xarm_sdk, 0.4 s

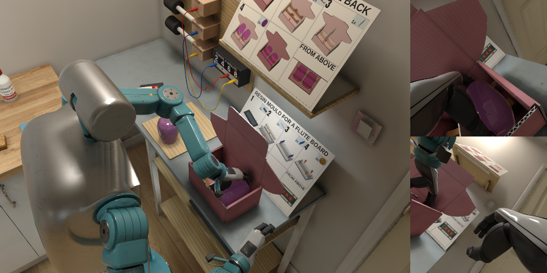R 465 -299 135, 72 27 -64, 61 22 77, 32, tips 15 23 124, 21 70 125, 4 70 125. L 479 -71 73, 0 0 -100, -100 -7 0, 96, tips 15 20 118, 22 -116 117, 4 -109 124. Base. Camera 43 -693 1204, 31 59 -74, 90 -44 2
right.set_servo_cartesian([465.5, -299.4, 135.3, 130.1, -0.3, 110.1])
right.set_gripper_position(285)
right.move_thumb(15.3, 23.1, 124.1)
right.move_index(21.0, 70.2, 125.4)
right.move_middle(4.2, 70.3, 125.2)
left.set_servo_cartesian([479.3, -71.4, 72.9, 180.0, 0.2, -86.1])
left.set_gripper_position(850)
left.move_thumb(15.2, 20.4, 117.7)
left.move_index(21.6, -116.4, 117.0)
left.move_middle(3.8, -108.5, 124.1)
base.move(0.0, 0.0, 0.0)

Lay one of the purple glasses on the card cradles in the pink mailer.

right.set_servo_cartesian([465.4, -299.4, 135.5, 130.0, -0.3, 110.1])
right.set_gripper_position(286)
right.move_thumb(15.3, 22.7, 124.2)
right.move_index(21.0, 70.0, 125.7)
right.move_middle(4.2, 69.9, 125.4)
left.set_servo_cartesian([477.3, -66.5, 131.2, 180.3, 0.8, -86.2])
left.move_thumb(15.1, 17.5, 120.1)
left.move_index(21.6, -114.1, 119.3)
left.move_middle(3.8, -111.5, 122.7)
base.move(-0.1, 0.0, 0.0)
